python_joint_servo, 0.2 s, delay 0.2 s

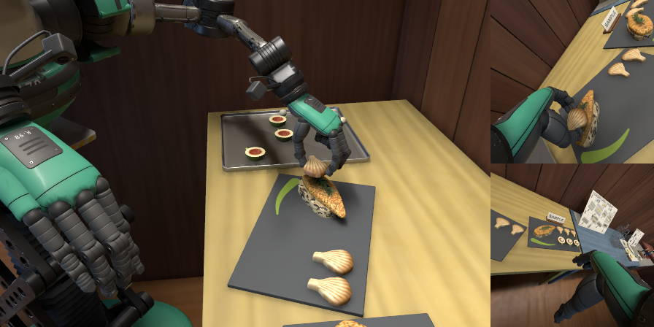R joints 84 63 -65 128 62 -87 61, 465 -183 226, 0 0 -100, 100 0 0, 96, tips 15 -12 123, 21 106 124, 4 106 125, -13 107 122, -28 104 102. L joints 65 70 -67 114 49 -64 54, 522 284 89, -1 0 -100, -100 -8 1, 38, tips 14 -21 124, 24 -75 125, 6 -74 125, -10 -43 56, -22 -42 51. Torso joints 258. Base. Camera 773 -359 504, -47 72 -51, 85 52 -4
right.servo_j([1.470, 1.104, -1.136, 2.234, 1.075, -1.517, 1.061])
right.gripper.move(0.096)
right.move_thumb(0.015, -0.012, 0.123)
right.move_index(0.021, 0.106, 0.124)
right.move_middle(0.004, 0.106, 0.125)
right.move_ring(-0.013, 0.107, 0.122)
right.move_little(-0.028, 0.104, 0.102)
left.servo_j([1.131, 1.227, -1.166, 1.986, 0.862, -1.114, 0.940])
left.gripper.move(0.038)
left.move_thumb(0.014, -0.021, 0.124)
left.move_index(0.024, -0.075, 0.125)
left.move_middle(0.006, -0.074, 0.125)
left.move_ring(-0.010, -0.043, 0.056)
left.move_little(-0.022, -0.042, 0.051)
torso.move(0.258)
base.move(0.000, 0.000, 0.000)

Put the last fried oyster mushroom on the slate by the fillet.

right.servo_j([1.474, 1.105, -1.133, 2.235, 1.080, -1.519, 1.061])
left.servo_j([1.226, 0.840, -1.216, 1.770, 0.639, -1.579, 1.474])
left.gripper.move(0.024)
left.move_thumb(0.015, -0.031, 0.122)
left.move_index(0.023, -0.070, 0.124)
left.move_middle(0.006, -0.070, 0.124)
left.move_little(-0.021, -0.042, 0.051)
torso.move(0.257)
